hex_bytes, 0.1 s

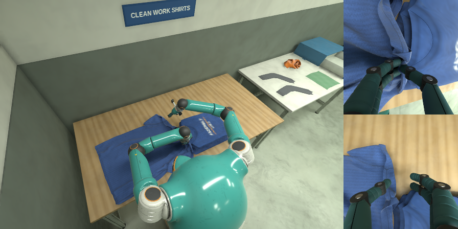R 55 967 822, -20 90 38, 81 -7 58, 40, tips 0 -29 145, 12 28 146, -12 28 146. L 150 1022 616, 17 94 31, 87 -29 40, 0, tips 0 7 145, 12 -6 148, -12 -6 148. Base. Camera 1099, 3 76 65, 100 -4 0

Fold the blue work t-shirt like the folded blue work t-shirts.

7D57B28367CF7CB81DAF28008008008008008008008008007FE8027F5872852831FFF800800800800800800800800800800800800
